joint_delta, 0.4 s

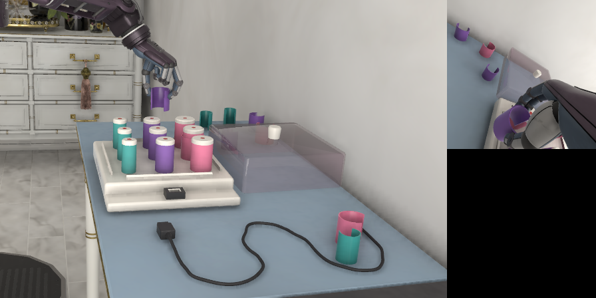R joints 93 82 -107 116 48 -59 69, 461 -366 145, 1 1 -100, 94 -35 1, 34, tips 13 14 105, 21 61 105, 5 61 105, -8 35 48, -18 35 43. Torso joints 658. Base. Camera 249 -1611 418, 27 92 -30, 96 -26 7

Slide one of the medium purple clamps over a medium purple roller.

R500577521478524490472485t502518496i499491498m500489497r500501499l501499500 B500500500
